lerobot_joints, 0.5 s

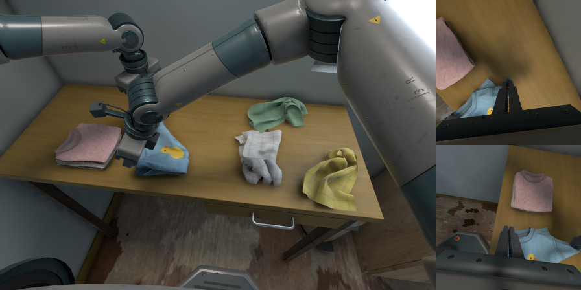R joints 101 -11 -111 101 -95 40 26, 418 297 911, 0 46 -89, 100 1 0, 4. L joints 96 47 -106 99 -88 78 -63, 621 295 908, 0 0 -100, 91 -41 0, 4. Torso joints 696. Base. Head 7 53. Camera 130 13 1413, 60 7 -80, 12 -99 0
{"right_j1.pos": 101.3, "right_j2.pos": -11.2, "right_j3.pos": -111.2, "right_j4.pos": 100.6, "right_j5.pos": -95.5, "right_j6.pos": 39.7, "right_j7.pos": 25.8, "right_grip.pos": 3, "left_j1.pos": 96.1, "left_j2.pos": 46.9, "left_j3.pos": -105.5, "left_j4.pos": 99.3, "left_j5.pos": -87.8, "left_j6.pos": 78.3, "left_j7.pos": -62.7, "left_grip.pos": 3, "t1.pos": 695.9, "forward.pos": 0.0, "left.pos": 0.0, "turn_left.pos": 0.0, "pan.pos": 7.0, "tilt.pos": 52.7}

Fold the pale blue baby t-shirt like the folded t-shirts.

{"right_j1.pos": 106.0, "right_j2.pos": -4.6, "right_j3.pos": -107.8, "right_j4.pos": 108.3, "right_j5.pos": -92.2, "right_j6.pos": 41.8, "right_j7.pos": 25.2, "right_grip.pos": 4, "left_j1.pos": 99.3, "left_j2.pos": 42.8, "left_j3.pos": -103.5, "left_j4.pos": 99.5, "left_j5.pos": -84.6, "left_j6.pos": 82.0, "left_j7.pos": -49.0, "left_grip.pos": 4, "t1.pos": 695.9, "forward.pos": -0.1, "left.pos": -0.2, "turn_left.pos": 0.0, "pan.pos": 6.9, "tilt.pos": 52.6}
